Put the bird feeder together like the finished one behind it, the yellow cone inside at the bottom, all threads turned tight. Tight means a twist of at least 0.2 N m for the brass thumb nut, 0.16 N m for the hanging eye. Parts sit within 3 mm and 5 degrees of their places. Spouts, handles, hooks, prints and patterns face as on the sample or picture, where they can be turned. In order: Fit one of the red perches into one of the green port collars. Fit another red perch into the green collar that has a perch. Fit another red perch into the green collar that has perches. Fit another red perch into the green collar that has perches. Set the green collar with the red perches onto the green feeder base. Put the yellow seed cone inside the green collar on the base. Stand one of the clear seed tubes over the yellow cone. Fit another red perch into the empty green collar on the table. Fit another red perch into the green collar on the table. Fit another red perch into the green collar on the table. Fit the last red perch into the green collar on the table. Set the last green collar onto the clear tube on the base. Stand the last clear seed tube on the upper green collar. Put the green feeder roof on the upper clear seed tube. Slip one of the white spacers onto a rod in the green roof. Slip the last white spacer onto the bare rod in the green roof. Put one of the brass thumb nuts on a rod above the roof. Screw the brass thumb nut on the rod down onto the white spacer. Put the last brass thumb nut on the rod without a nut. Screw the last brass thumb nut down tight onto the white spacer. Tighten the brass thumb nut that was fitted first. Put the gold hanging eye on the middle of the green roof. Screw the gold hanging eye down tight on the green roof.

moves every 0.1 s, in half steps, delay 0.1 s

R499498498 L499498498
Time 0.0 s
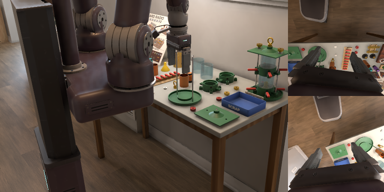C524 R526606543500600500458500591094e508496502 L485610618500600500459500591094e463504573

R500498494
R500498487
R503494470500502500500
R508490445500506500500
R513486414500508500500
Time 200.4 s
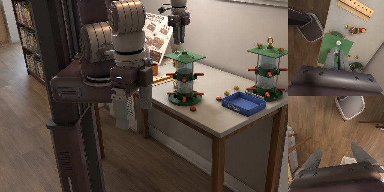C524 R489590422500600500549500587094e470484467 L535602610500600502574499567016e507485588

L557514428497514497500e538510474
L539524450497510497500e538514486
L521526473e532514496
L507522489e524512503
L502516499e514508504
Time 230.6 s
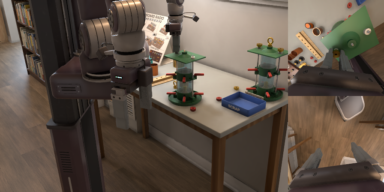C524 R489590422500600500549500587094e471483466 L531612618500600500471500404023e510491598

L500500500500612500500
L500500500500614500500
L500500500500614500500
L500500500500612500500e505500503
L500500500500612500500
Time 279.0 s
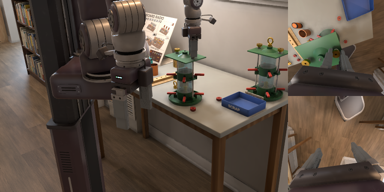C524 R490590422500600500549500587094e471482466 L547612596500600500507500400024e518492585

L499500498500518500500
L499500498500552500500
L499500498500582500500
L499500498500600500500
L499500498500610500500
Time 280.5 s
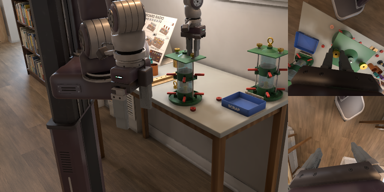C524 R490590422500600500549500587094e471482466 L547612596500600500429500570023e518492585

L498500501500612500500
L498500501500612500500
L498500501500614500500
L498500501502614499500
L498500501502612499500
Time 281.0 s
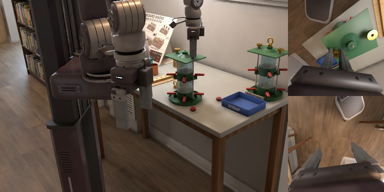C524 R490590422500600500549500587094e471482466 L547612596500600500524500597023e518492585

L500500500500612500500
L500500500500614500500
L498500501502614499500
L498500501502612499500
L500500500500612500500
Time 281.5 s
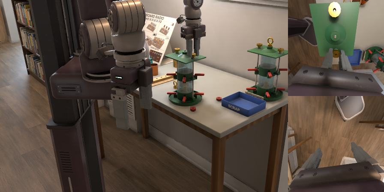C524 R490590422500600500549500587094e471482466 L547612596500600500596500528023e518492584

L500500500500612500500
L500500500500606500500
L500500500500596500500
L500500500500570500500
L500500500500534500500
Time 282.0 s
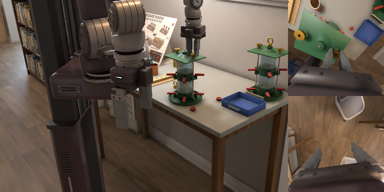C524 R489590422500600500549500587094e471482466 L547612596500600500576500435023e518492585

hold
hold
L500500500500500500512
hold
hold
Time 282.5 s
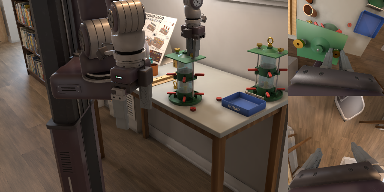C524 R489590422500600500549500587094e471482466 L547612596500600500566500425035e518492585

hold
L498500501500494500500
L498500501500466500500
L498498501500434500500
L500498500500412500500
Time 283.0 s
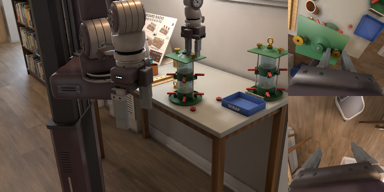C524 R490590422500600500549500587094e471482466 L547613596500600500578500437035e518492585

L500498500500400500500
L499500498500394500500
L499500498500392500500
L498500501500392500500
L498498501500392500500
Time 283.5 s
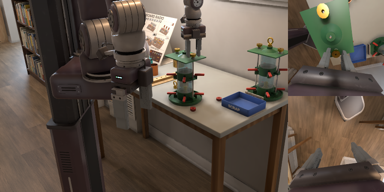C524 R490590422500600500549500587094e471482466 L547613595500600500599500516035e518492584

L500498500500392500500
L500498500500392500500
L500500500500394500500
L500500500500394500500
L500498500500392500500
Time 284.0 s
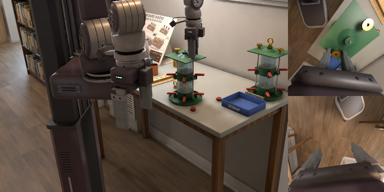C524 R490590422500600500549500587094e471482466 L547613595500600500531500595035e518492584

L498498501500392500500
L498498501500392500500
L498500501500392500500
L500500500499394498500
L500500500499394498500e503496503
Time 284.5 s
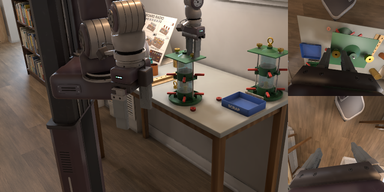C524 R490590422500600500549500587094e471482466 L547613595499600500437500578035e518492584

Re498500501 L497498499500392500500
L499498498500392500500
L500500500499392498500
L500498500499394498500
L498498501500404500500
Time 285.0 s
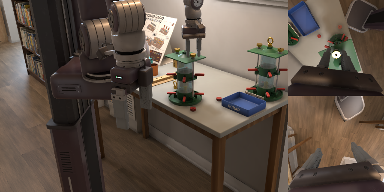C524 R490590422500600500549500587094e471483466 L547613595500600500401500490035e518492584

L500498500500420500500
L500500500500452500500
hold
hold
L498498501500500500478
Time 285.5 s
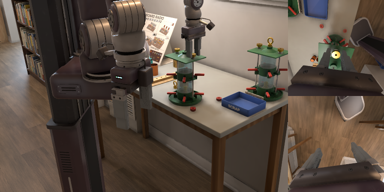C524 R490590422500600500549500587094e471483466 L547613595500600500417500445035e518492584

hold
hold
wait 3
L500504500e508500504
L500510500500506500500e512504505
L500510500500534500500e509504503
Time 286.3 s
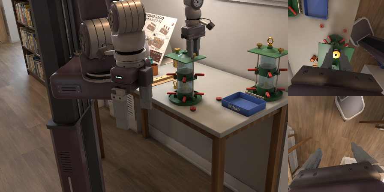C524 R489590422500600500549500587094e471482465 L547613595500600500417500445023e518492585

L498510501500566500500e505506503
L498510501500592500500e505506503
L498510501500604500500e505506503
L498510501500610500500e507506502
Re497504503 L498510501501612502500
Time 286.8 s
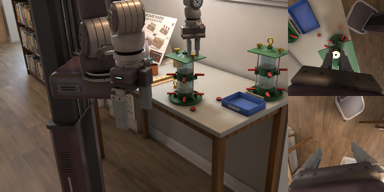C524 R489590422500600500549500587094e471482465 L547613595500600500400500504023e519492585

L498512501501612502500
L498510501501610502500
L498510501498610501500
L498510501499610503500
L498510501501600502500
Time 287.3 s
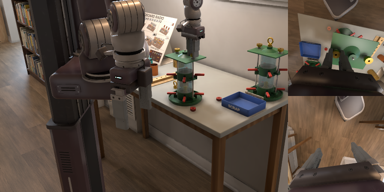C524 R489590422500600500549500587094e471483466 L546613595500600500450500587023e518492585

L500510500501588502500
L500510500500572500500
L500510500500560500500
L500510500500554500500
L500510500501552502500
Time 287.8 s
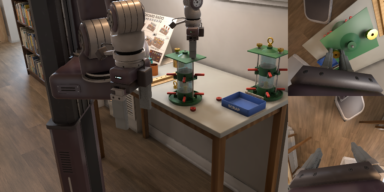C524 R489590422500600500549500587094e471483466 L546613596500600500522500598023e518492585

L500510500501540502500
L500510500500526500500
L500510500500520500500
L500510500500520500500
L499510498500520500500
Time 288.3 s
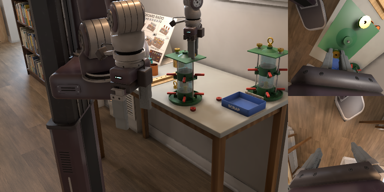C524 R489590422500600500549500587094e471483466 L546613596500600500550500586023e518493585

L501500502500494500500
hold
hold
L500500500500498500500
hold
L500504500
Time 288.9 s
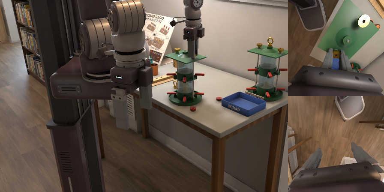C524 R489590422500600500549500587094e471483466 L547613596500600500551500586023e518492585

L500508500
L500512500500510500500
L500512500500528500500
L500512500500542500500
L500512500500546500500
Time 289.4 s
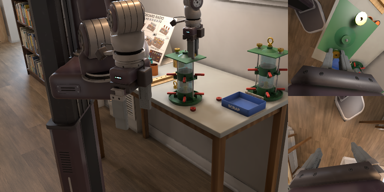C524 R489590422500600500549500587094e471482466 L547613596500600500561499579023e519493585

L500512500500540500500
L500512500500530500500
L499512498501522502500
L499512498501518502500
L499512498498518501500
